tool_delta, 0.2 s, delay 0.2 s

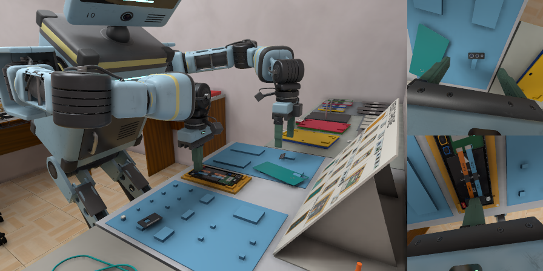R -32 320 709, -1 100 1, -58 1 -82, 0. L 244 277 792, 0 100 0, 58 0 82, 100. Base. Camera 1098, -2 31 95, 100 5 0

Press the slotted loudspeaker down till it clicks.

R500501502499499500500 L499500499500500500500 B500500500
